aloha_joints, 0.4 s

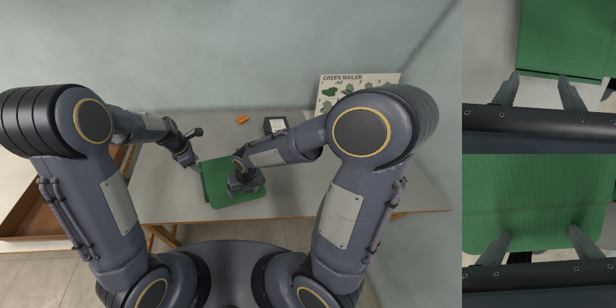R joints -38 35 -9 119 -20 38 31, 345 -45 97, 0 -1 -100, 27 -96 1, 87. L joints -27 32 -31 108 21 41 -88, 456 142 127, 8 -31 -95, -95 -32 2, 57. Torso joints 535. Base. Head 0 52. Camera 47 2 721, 61 0 -79, 0 -100 0
[-0.464, 0.558, -0.542, 1.878, 0.372, 0.724, -1.531, 0.52, -0.662, 0.608, -0.162, 2.084, -0.351, 0.666, 0.547, 0.79, 0.535, 0.000, 0.000, 0.000, 0.001, 0.909]

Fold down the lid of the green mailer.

[-0.731, 0.898, -0.639, 1.518, 0.298, 1.005, -0.945, 1.00, -0.663, 0.610, -0.163, 2.083, -0.352, 0.667, 0.547, 0.80, 0.534, 0.000, 0.000, 0.000, 0.001, 0.907]
